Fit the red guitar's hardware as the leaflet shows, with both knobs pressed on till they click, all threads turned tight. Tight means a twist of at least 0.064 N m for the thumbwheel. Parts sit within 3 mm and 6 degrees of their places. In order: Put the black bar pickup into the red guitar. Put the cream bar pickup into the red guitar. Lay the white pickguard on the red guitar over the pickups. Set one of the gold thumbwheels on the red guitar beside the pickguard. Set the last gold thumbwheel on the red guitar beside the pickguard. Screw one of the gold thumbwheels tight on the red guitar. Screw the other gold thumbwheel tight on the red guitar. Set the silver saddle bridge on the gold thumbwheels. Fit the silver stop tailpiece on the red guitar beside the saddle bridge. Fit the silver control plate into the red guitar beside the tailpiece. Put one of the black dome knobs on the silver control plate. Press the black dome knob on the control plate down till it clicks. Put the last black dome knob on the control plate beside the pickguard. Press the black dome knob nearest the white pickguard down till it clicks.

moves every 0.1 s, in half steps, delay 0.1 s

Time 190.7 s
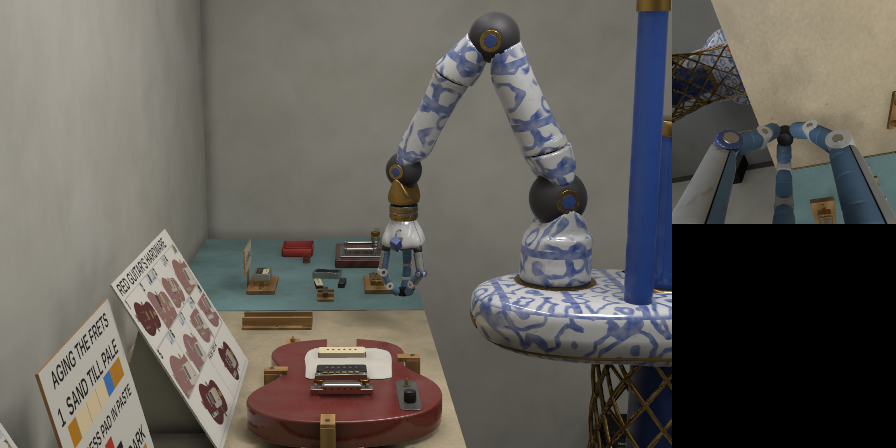C511 R534626736500600501428499569014t500487646i514508646m486508646e574498711

R494498383498464499500
R494500380498462499500
R492500382498462499500
R492500382497464501500
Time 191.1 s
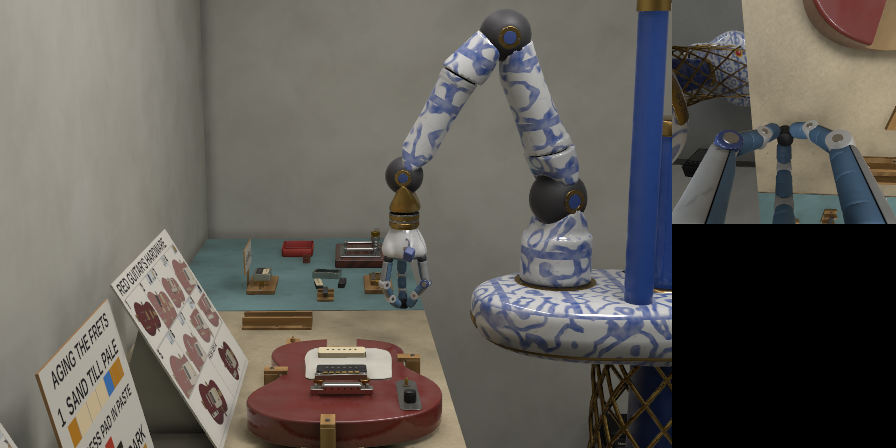C511 R532626708500600501410500544014t500487646i514508646m486508646e578497704

R494500383497464501500
R492500382497462501500e497510455
R492500382498462499500
R494500383498464499500
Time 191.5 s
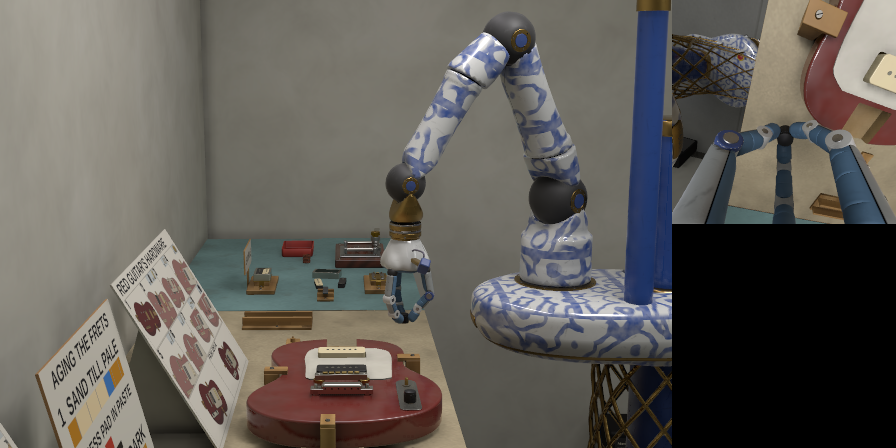C511 R530626682500600501401500517014t500487646i514508646m486508646e578498694

R494502383497464501500
R494502383497462501500
R492500382497462501500
R491500383497464501500
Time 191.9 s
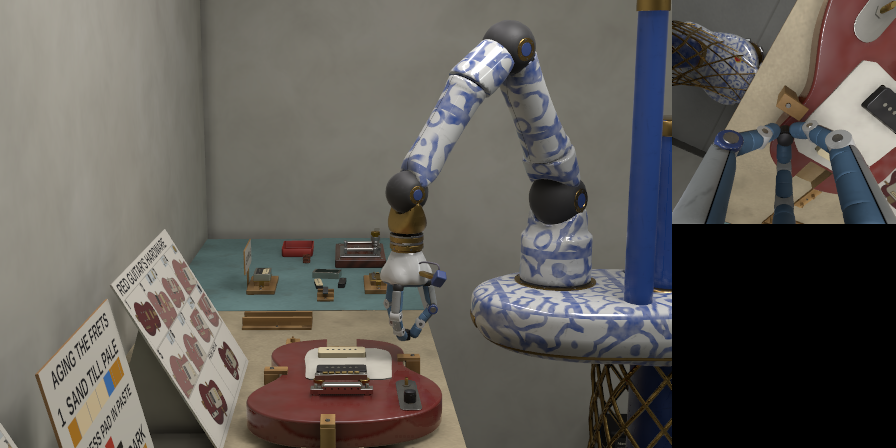C511 R529626657500600501401500489014t500487646i514508646m486508646e576502684

R493500385498464499500
R493500392498466499500
R495502400497468501500
R495502417499474502500
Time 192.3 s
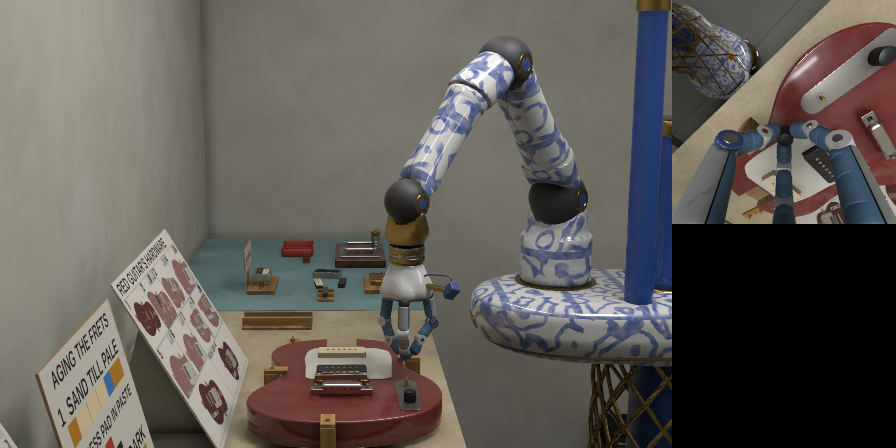C511 R527626633501600501407501464014t500487646i514508646m486508646e573509674

R496502437499480502500
R498504460497486501500
R499506480
R499504494500498500500
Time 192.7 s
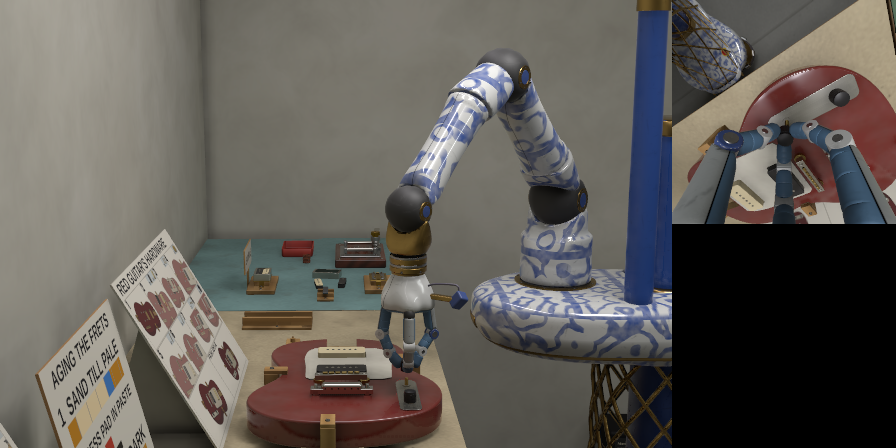C511 R527627621500600500413500452014t500487646i514508646m486508646e571514667

hold
R500500500
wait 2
R501504503
R501506503
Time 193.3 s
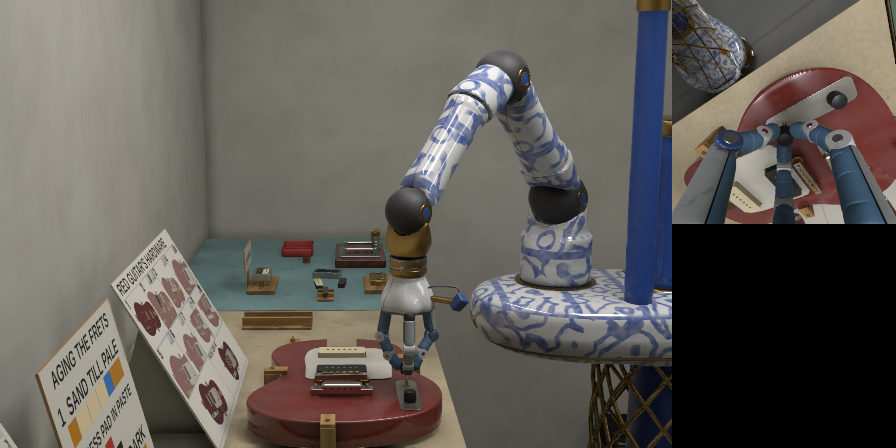C511 R527627620500600501413500451014t500487646i514508646m486508646e570515666

R499506502
R500506500
hold
hold
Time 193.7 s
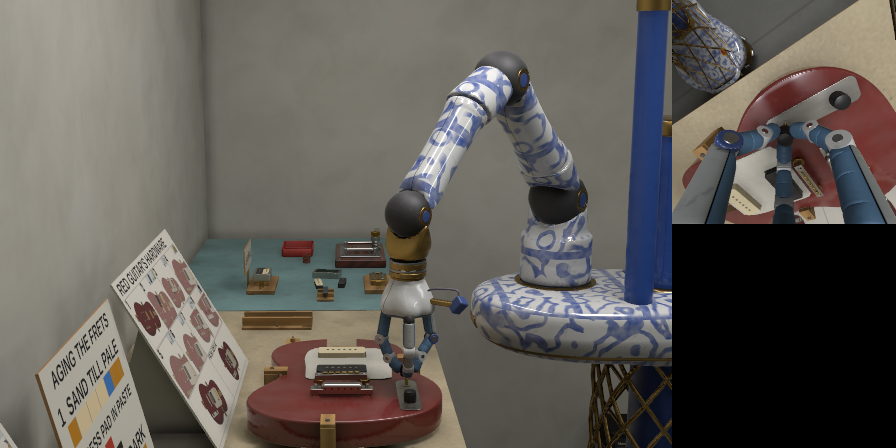C511 R527629621500600501413500451014t500487646i514508646m486508646e570516666

hold
R502502501
R502504501
R500508500
R499512502
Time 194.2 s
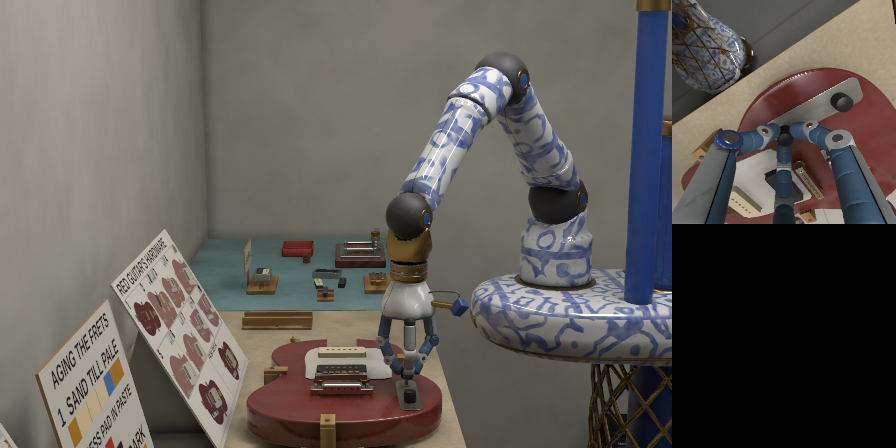C511 R527630621500600501413500451014t500487646i514508646m486508646e570516666

R499512502
R500508500
R500504500
hold
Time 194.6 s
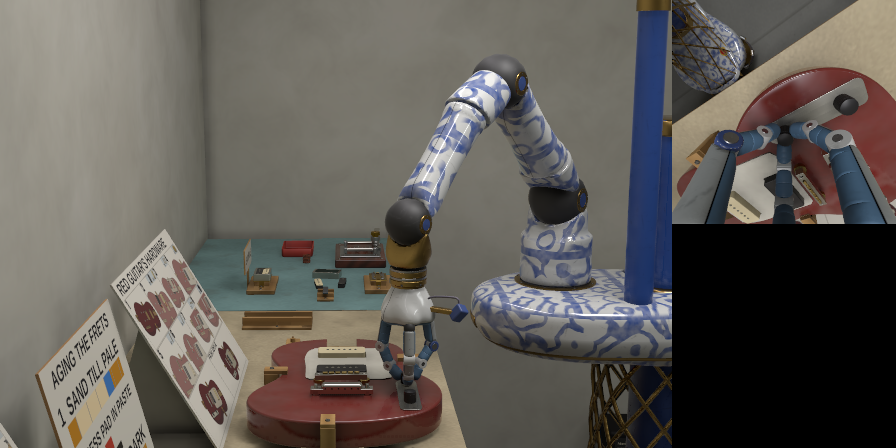C511 R527632621500600501413500451014t500487646i514508646m486508646e569517665

hold
Rt500506497i493495497m508495496
Rt500502499i498498499m503498499
Rt500499500i501500500m499500500
Rt500499500i501501500m499501500
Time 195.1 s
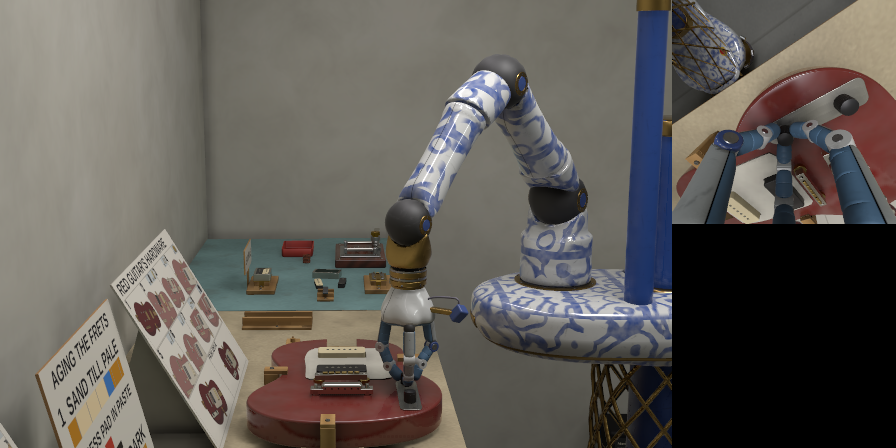C511 R527632621500600501413500451015t500486646i514508646m486508646e569517665

Rt500498500i501501500m498501500
Rt500498500i502501500m498501500
Rt500494500i504503500m496503500
Rt500494500i504502500m497502500
